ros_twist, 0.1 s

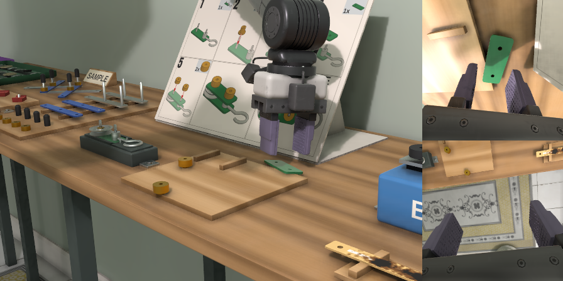R 446 36 306, -5 40 -92, 100 5 -3, 94. L 375 336 43, 0 -13 -99, 37 92 -12, 42. Camera 940 -272 291, -74 61 -28, 65 76 -4

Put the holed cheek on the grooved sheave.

right_twist: {linear: {x: 0.000, y: 0.000, z: 0.000}, angular: {x: 0.00, y: 0.00, z: 0.00}}
right_gripper: {position: 0.094}
left_twist: {linear: {x: -0.003, y: 0.001, z: -0.050}, angular: {x: -0.09, y: 0.03, z: -0.07}}
left_gripper: {position: 0.042}
